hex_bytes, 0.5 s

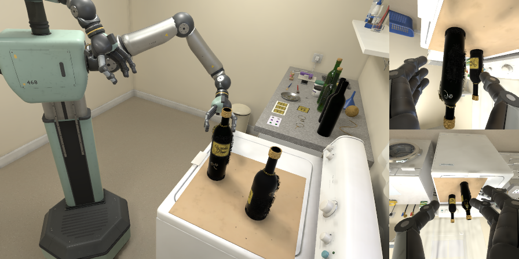R -239 339 844, 48 86 -18, 34 1 94, 54, tips 0 -36 145, 23 58 147, 0 36 147, -23 58 147. L 159 566 910, -5 56 -83, 100 0 -6, 95, tips 0 57 145, 23 -55 147, 0 -55 147, -23 -55 147. Camera 731, 5 54 84, 100 -8 0

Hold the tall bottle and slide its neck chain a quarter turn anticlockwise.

7FC8118277B87C27A390D8008008008008008008008008008008008008038028A871C7047803F0800800800800800800800800800800800800
